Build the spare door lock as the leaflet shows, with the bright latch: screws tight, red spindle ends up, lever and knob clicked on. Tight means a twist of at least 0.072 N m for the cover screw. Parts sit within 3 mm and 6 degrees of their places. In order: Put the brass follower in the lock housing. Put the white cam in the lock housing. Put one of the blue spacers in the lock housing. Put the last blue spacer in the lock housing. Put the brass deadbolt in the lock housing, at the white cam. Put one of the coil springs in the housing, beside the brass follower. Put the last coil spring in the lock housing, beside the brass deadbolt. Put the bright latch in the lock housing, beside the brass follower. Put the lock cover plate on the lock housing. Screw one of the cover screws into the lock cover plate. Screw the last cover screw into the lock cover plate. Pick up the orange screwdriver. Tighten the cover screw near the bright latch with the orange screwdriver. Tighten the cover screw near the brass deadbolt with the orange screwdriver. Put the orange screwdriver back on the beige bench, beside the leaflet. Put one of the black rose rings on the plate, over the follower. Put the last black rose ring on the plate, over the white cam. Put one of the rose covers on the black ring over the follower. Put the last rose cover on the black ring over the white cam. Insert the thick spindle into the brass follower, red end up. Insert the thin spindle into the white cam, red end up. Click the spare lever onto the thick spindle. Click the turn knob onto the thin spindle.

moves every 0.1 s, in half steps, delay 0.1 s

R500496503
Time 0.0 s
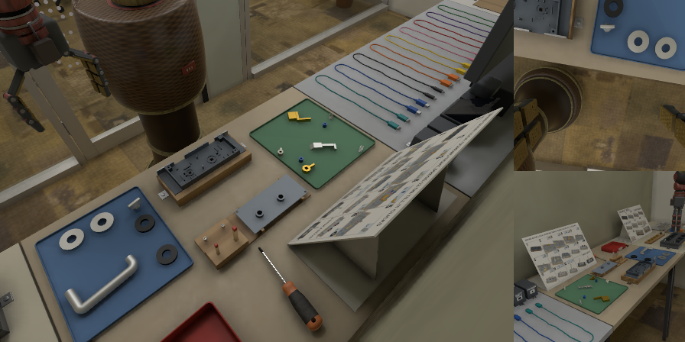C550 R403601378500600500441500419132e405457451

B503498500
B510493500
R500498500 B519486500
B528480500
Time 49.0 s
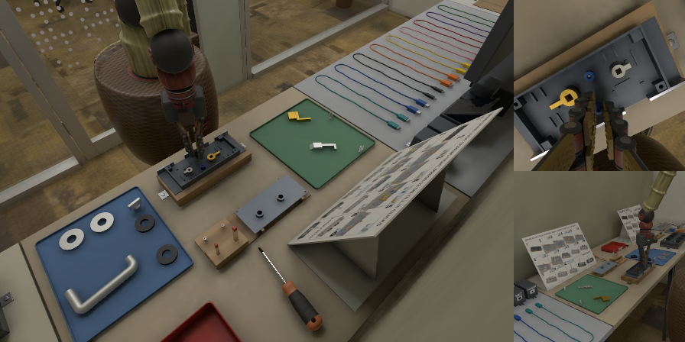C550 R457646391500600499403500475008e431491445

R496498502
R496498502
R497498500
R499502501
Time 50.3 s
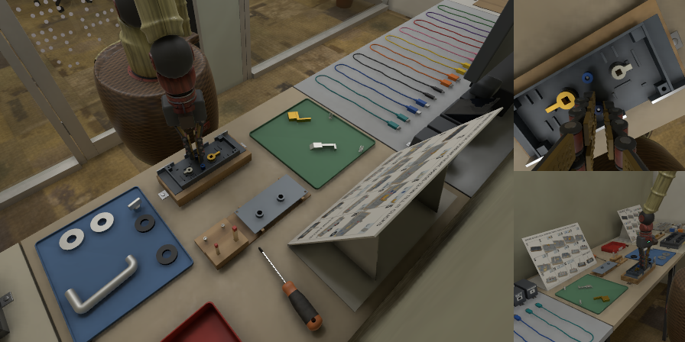C550 R457649391500600500403500475008e432492443

hold
hold
hold
hold
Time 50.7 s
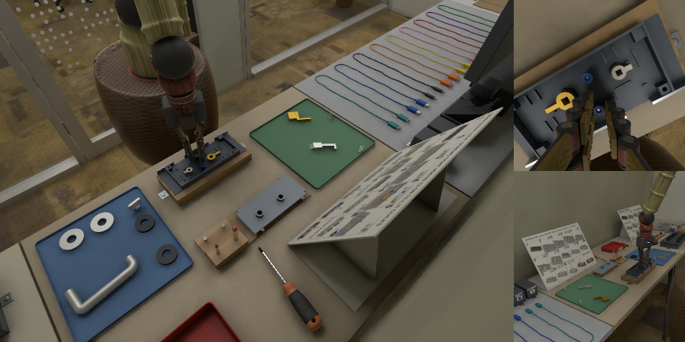C550 R457649391500600500403500475013e432492442

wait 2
R499472501
R506448505500496500540
R537446525500480500500
R569466549500460500500
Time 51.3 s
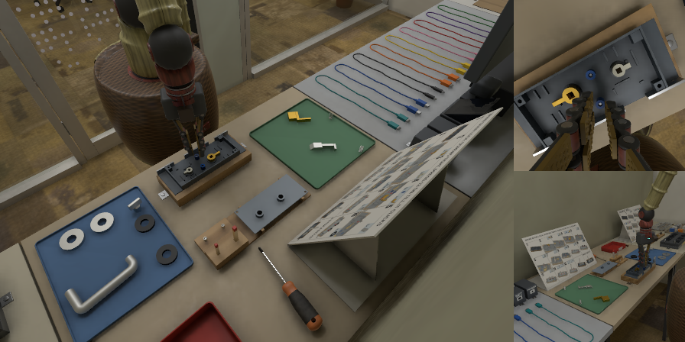C550 R460642393500600499405500469013e430489449

R592484562500448500500
R599496566501444499500
R601502568501444499500
R599504569501442499500
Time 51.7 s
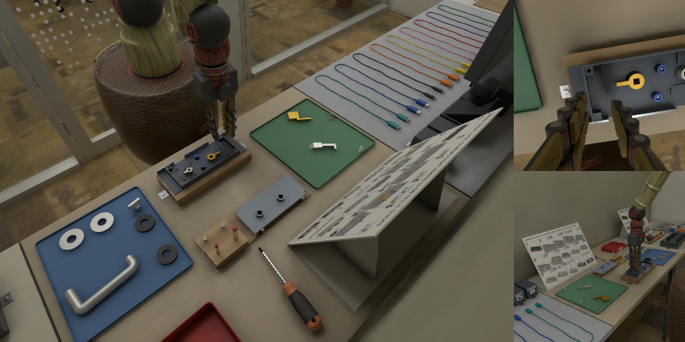C550 R480640407499600499424499436037e436488454

R599504569503442497500
R599504569503442497500
R598504568503444497500
R598504568503444497500
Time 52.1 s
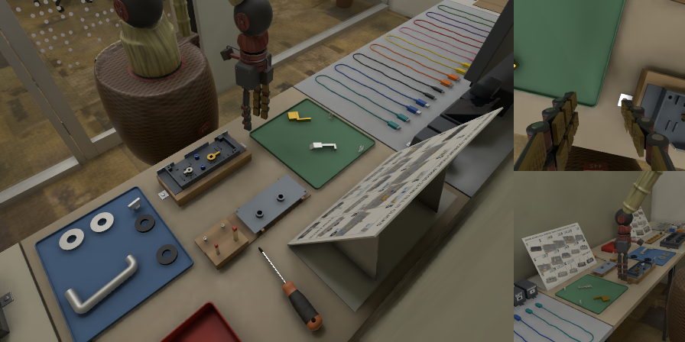C550 R501641421499600498456498410053e446490456

R598506568503444497500
R596506567503444497500
R589512560503448497500
R576518550503456497500
